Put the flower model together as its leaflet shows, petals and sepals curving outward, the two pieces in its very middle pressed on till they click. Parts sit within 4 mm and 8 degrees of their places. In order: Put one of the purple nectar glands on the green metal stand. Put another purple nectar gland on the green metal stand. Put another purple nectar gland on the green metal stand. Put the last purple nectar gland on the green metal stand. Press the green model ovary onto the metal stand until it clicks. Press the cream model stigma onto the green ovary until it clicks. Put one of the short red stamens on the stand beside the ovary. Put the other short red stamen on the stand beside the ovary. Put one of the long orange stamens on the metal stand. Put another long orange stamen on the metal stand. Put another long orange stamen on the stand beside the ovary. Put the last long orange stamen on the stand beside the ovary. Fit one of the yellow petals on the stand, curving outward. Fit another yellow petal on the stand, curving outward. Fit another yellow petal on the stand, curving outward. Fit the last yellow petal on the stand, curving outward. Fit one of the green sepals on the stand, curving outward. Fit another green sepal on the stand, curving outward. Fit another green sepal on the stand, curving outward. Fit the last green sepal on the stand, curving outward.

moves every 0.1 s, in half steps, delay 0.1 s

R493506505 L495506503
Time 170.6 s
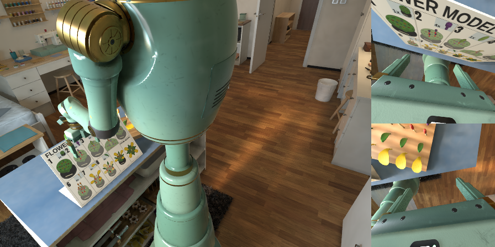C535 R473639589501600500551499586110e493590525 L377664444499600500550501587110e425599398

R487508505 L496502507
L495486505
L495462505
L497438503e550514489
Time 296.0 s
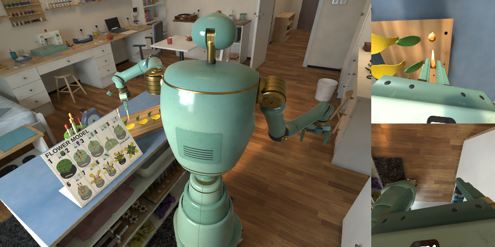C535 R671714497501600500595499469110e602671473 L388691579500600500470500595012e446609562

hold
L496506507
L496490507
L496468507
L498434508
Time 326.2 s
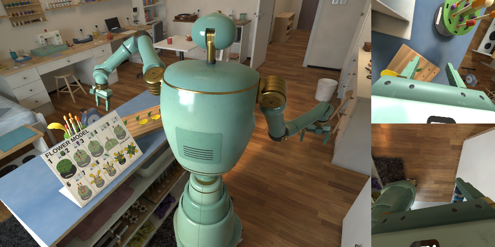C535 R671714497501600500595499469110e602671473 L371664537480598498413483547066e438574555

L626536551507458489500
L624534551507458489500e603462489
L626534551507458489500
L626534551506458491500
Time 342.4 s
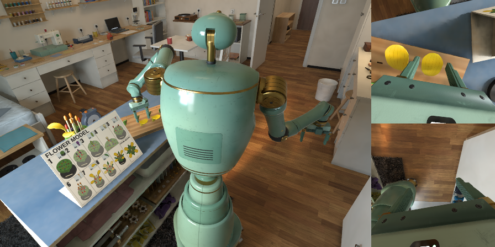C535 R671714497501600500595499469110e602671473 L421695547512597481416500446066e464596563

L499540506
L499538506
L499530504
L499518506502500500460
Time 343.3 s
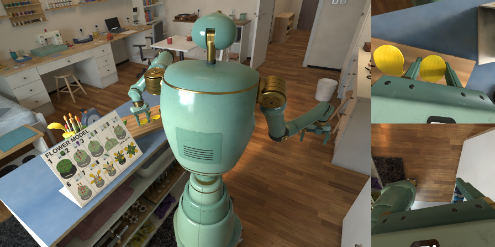C535 R671714497501600500595499469110e602671473 L421703547511598481415500447055e463602563

L499466506
L497432505500502498500
L490406506500508498500
Re516498485 L468402505505528495500e522404483
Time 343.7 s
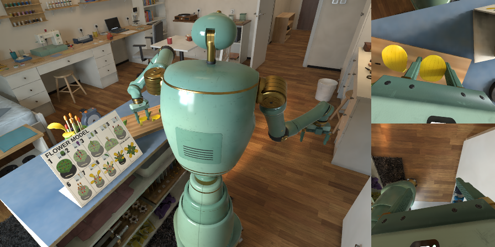C535 R671714497501600500595499469110e602671473 L421695547511598482415500447055e465595563

L446410504512552492500e500416482
L428436502514570491500e485440486
L420460502516578493500e474460490
L416472501516580493500
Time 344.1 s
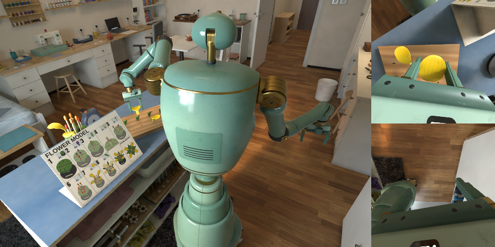C535 R671714497500600500595499469110e602671473 L412676546510598486403507477055e461583561

L418476502517580496500
L416476501517580498500
L416476501516580500500
L418476502515580499500
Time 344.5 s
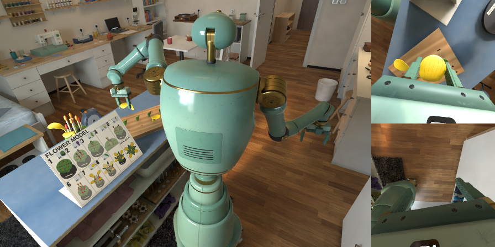C535 R671714497500600500595499469110e602671472 L398671546508599492404510528055e449581560

L418476502514580501500
L416476501514580503500e462466479
L416476501513580505500e462466477
L416476501513582507500e464472477
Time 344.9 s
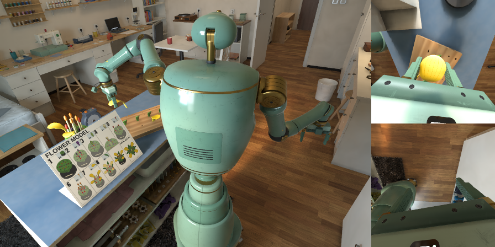C535 R671714497500600500595499469110e602671472 L379664545505600500440503580055e436580557

L417476503513580507500
L416476501512580509500
L416476501512580511500
L416476501509580512500
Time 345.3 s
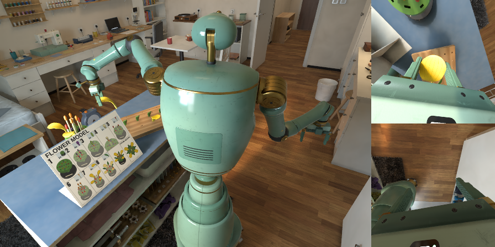C535 R671714497500600500595499469110e602672473 L362658544502600507495493600055e423579551

L415476503509580514500
L415478503509580514500
L413478503509580516500
L413480503508578518500
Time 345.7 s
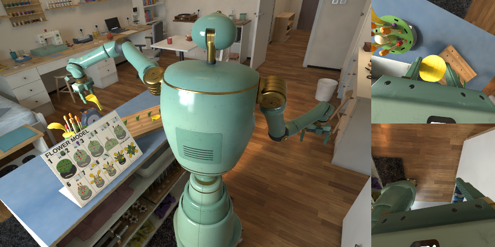C535 R671715497500600500595499469110e602672473 L346652544499599514551488585055e411580543

L413486505508578520500
L413510505508578520500
L417542505508574520500e457516453
L439584506505550513500
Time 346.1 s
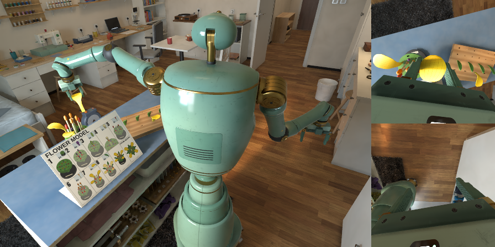C535 R671715497500600500595500469110e602672473 L329649543496598521590494543055e398585532

L464614512503526507500
L481604518501512504500
L490580518
L493554513
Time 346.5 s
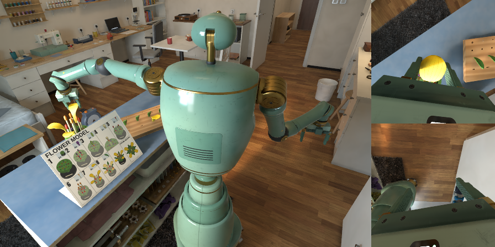C535 R671714497500600500595499469110e602672473 L322666542495597525598500520055e390598524

L494538509
L491526510
hold
hold
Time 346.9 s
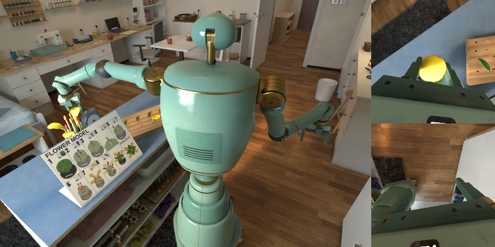C535 R671714497501600500595499469110e602672473 L322671543494596526598501520055e390600523

hold
hold
hold
L490516510
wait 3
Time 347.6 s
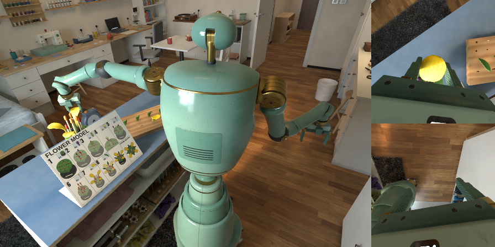C535 R671714497501600500595499469110e602672473 L322671542494596526598501520055e390600523

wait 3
L491518510
L492518508497500497500
L492520506
L492524508
L491528510
L490530510
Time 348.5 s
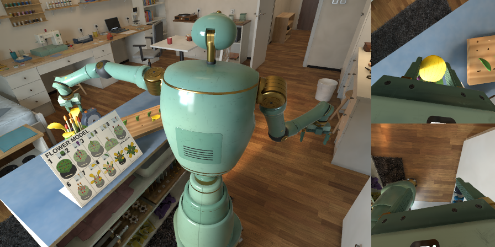C535 R671714497501600500595499469110e602672473 L322672542494597525598501521055e390601523

L490530510
L491530512
L491530512
L491532512
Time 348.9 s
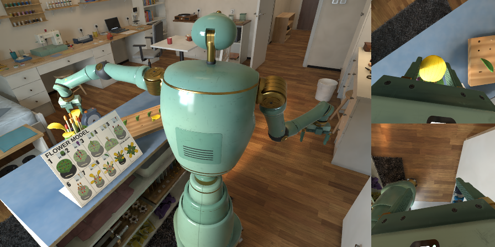C535 R671714497501600500595499469110e602672473 L322675542494597525598501521055e390602523

L489532512
L489530512
hold
L491522512
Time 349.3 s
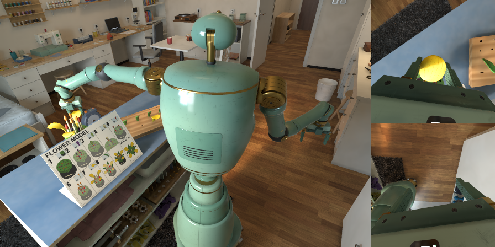C535 R671714497501600500595499469110e602672473 L322677542494597525598501521055e389603522

hold
hold
L489520512500500498511
hold
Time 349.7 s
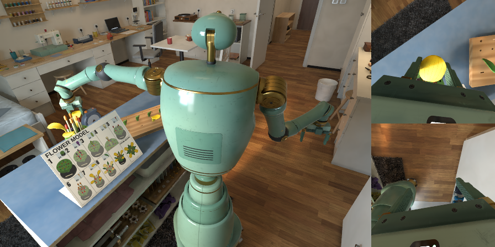C535 R671714497501600500595499469110e602672473 L322677542494597524598501521055e389603522

hold
L489520512499502496500
L489516512
L491500512
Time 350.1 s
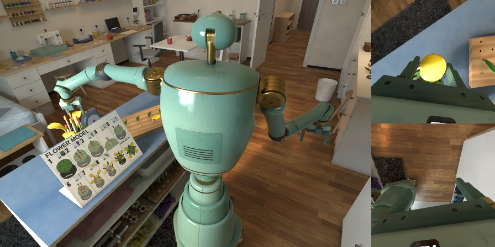C535 R671714497501600500595499469110e602672473 L322677542494597525598501521066e389603522

L493480513498500498500
L501450513499492496500
L518434512498480491500
L545454517499456487500e569402575
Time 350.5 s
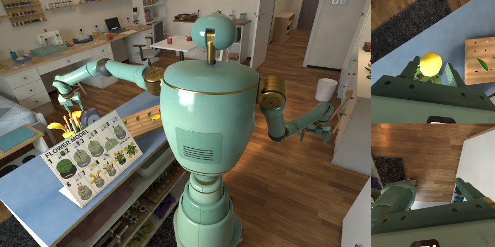C535 R671714497501600500595499469110e602672473 L324668542494597525597499525066e391599525

L572490519498434483500
L588514520497424479500
L592526519497422479500
L592530519497422479500
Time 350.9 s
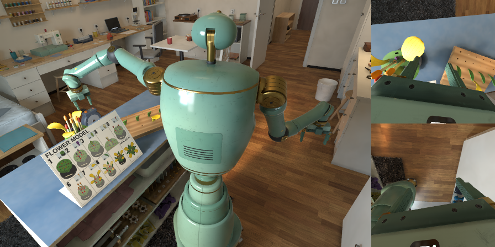C535 R671715497501600500595499469110e602671473 L339664545494597522575490565066e403587538

L593530517496422481500
L593530517496422481500
L593530517498422483500
L590530519498424483500
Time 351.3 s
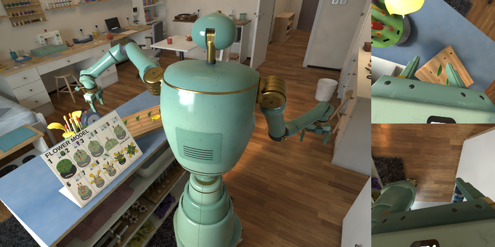C535 R671714497501600500595499469110e602671473 L359669547495598518526484595066e417582549

L592530519496422483500e581454523
L592530519495422485500
L590528519497422485500
L590526519497422487500
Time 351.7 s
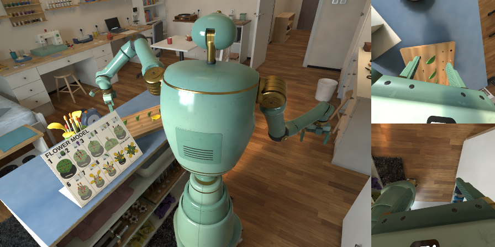C535 R671714497501600500595499469110e602672473 L378674550496599514470485594066e431578554

L588526518497424487500
L590528519496422489500
L590526521496422489500
L590526521496422489500
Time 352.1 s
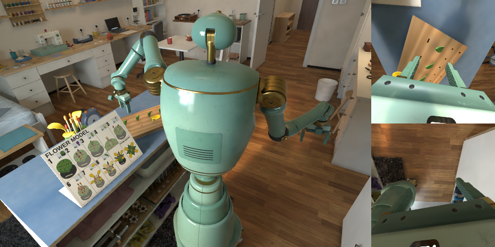C535 R671714497501600500595499469110e602672473 L397679553496599511423490563066e444576557

L590526521496420489500
L592526521498420491500
L592526521497422493500
L592524521495422493500
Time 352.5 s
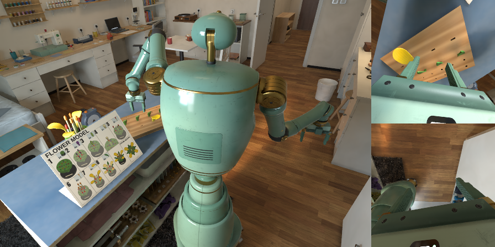C535 R671714497501600500595499469110e602672473 L417684556497600508401496511066e455573558

L589524523495422493500e567474485
L583528521497428493500e591488488
L574532519497438495500e592508491
L550538514497458495500e579518494
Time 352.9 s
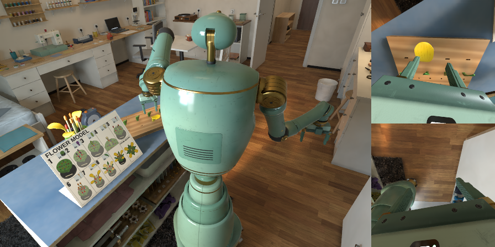C535 R671714497501600499595499469110e602671473 L435689559498600504409499459066e465573557

L524538510499480496500e563524496
L508532508500492498500e546512494
L502518509e533500491
L500510508e533490489
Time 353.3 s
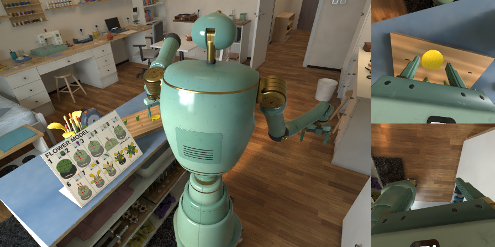C535 R671714497501600499595499469110e602671473 L440695560498600503416500446066e474580559

Le529486488
hold
hold
hold
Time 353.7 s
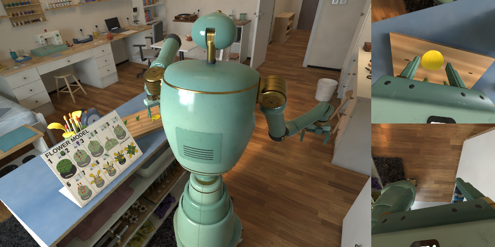C535 R671714497501600500595499469110e602671472 L439695560498600503416500446066e474581559

hold
L502502509
hold
L502502509
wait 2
L501504506
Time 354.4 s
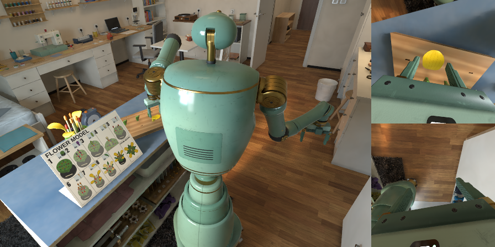C535 R671714497501600500595499469110e602671472 L440695560498600503416500446066e474581559

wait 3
L501518506e539502491
L501532504500502500500e545516494
L501540506e546522494
L501538506502500500500e543522493
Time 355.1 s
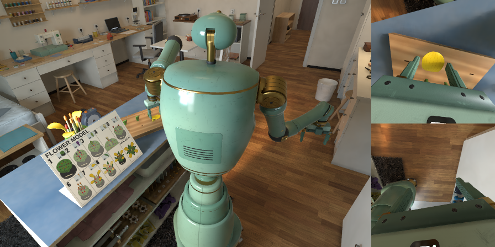C535 R671715497500600500595499469110e602671473 L440698560498600503415500447066e476585559

L501528506e541514491
L501516506500500500460e540502489
L501508506498500500460e536496488
L501506506500500500460
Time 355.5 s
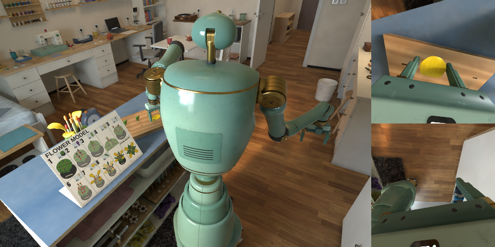C535 R671714497501600500595499469110e602671473 L440703560497600504415500447061e478591560

L501506506500500500490
L501502506500500500490
L499488506498500498490e539474484
L499466506e552460477
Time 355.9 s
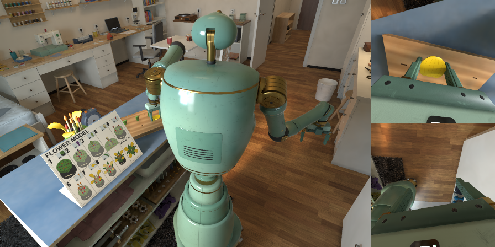C535 R671714497501600500595499469110e602671473 L440703560497600504415500447055e479591560

L501430506500500500500e555428465
L501400506e550398454
L497382505498502500500e548380441
L493376503498510500500
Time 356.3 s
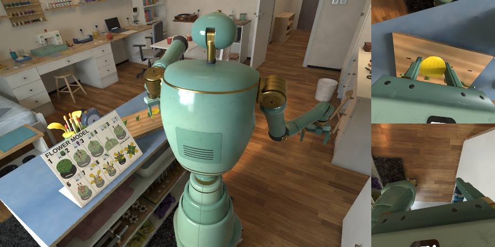C535 R671714497501600500595499469110e602671472 L440689560497600504415500447055e483581556

L480380497498532500500
L466396488496556501500
L455422483496572501500
L452448485496578501500
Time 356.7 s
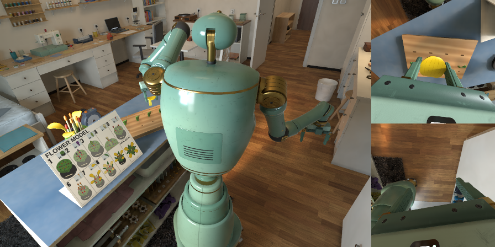C535 R671715497500600500595499469110e602671473 L437666558497600504408499461055e486564547

L450466484496582501500e498458471
L450474484497582503500e496460472
L451476482497582503500e494462472
L451478482497580503500
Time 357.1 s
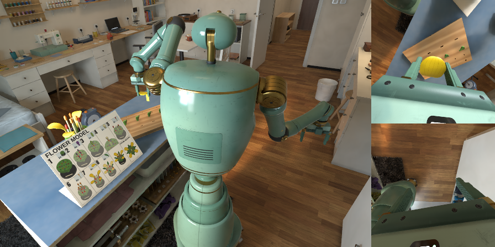C535 R671714497500600500595499469110e602671473 L426654553498600503403498523055e479558546

L450478484498580502500
L450478484498582502500
L451478482498582502500
L451478482498582502500e491458467
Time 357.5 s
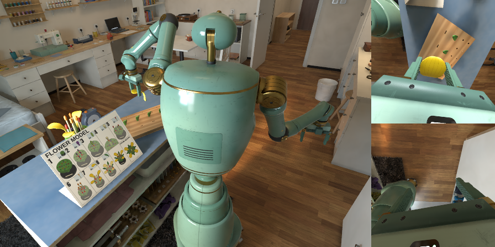C535 R671714497500600500595499469110e602671473 L416649549499600503432497573055e471555546

L451478482498582502500e488458464
L449476482497582503500e490458463
L449478482497582503500e490460463
L449476482498582502500e489458460
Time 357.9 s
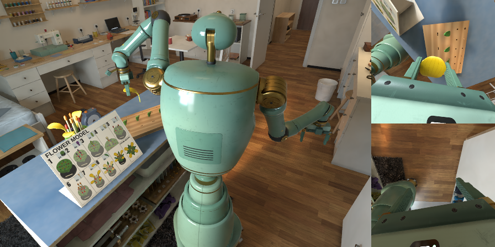C535 R671714497500600500595499469110e602672473 L408645545499600503476497597055e462550543

L449478482496582501500e489460458
L451478482498580502500e490458455
L451478482498580502500e490458453
L449476482498582502500e489458450
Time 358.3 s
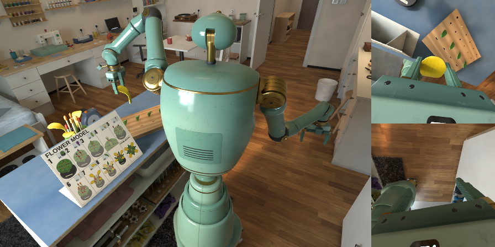C535 R671714497500600500595499469110e602672473 L397639540499600502541498591055e452546539

L449476482498582502500e489460448
L449478482498582502500e498470463
L449478482498582502500e505480479
L448478484498580502500e507482479
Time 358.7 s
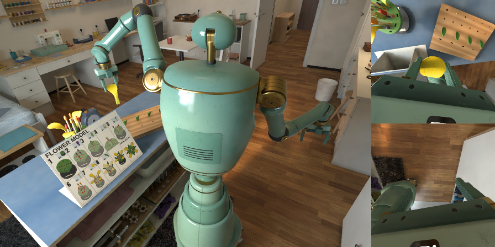C535 R671714497500600500595499469110e602672473 L387633535500600502585499552055e443542533

L448476484498580502500e505484479
L449476482498580502500e506486485
L449476482500580502500e504490491
L446476484500582500500e500486484
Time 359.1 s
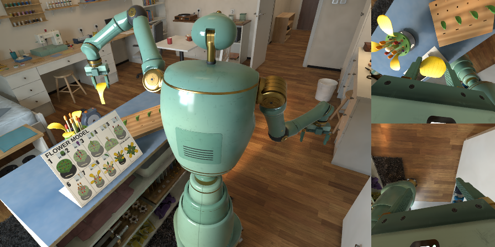C535 R671714497500600500595499469110e602671473 L377628530500600501600500497055e437544533

L449478482498582500500e500488482
L449478482498582502500e499490485
L449480482500582502500e497494493
L448488484500580502500e493490484
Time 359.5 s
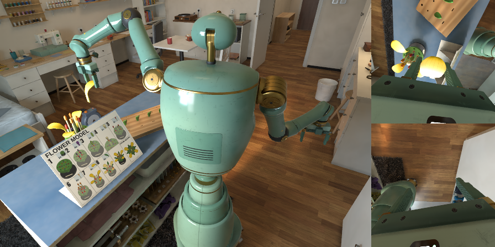C535 R671714497500600500595499469110e602672473 L367623526500600500581500441055e430546532

L447508482498580500500
L449532482498578500500
L460574489500558500500
L474610496500534502500
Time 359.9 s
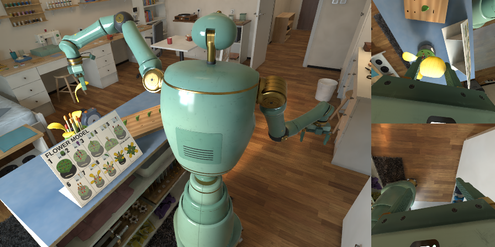C535 R671714497500600500595499469110e602672473 L357624521501600500536499407055e421549529

L485630501498516502500e481516502
L493634503
L497632503500500502500
L497628503e475522494
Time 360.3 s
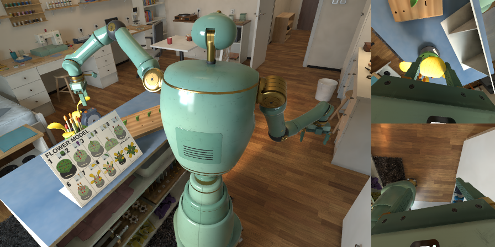C535 R671714497500600500595499469110e602671473 L354648520501600499520499402055e411559530

L497602505e481510485
L495572505
L497542505
L496522507
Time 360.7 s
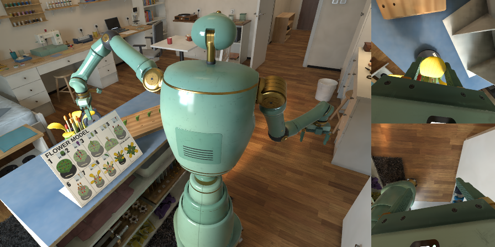C535 R670714497501600499595499469110e602672473 L355669519501600500520500402055e404568530

hold
L494506507
hold
hold
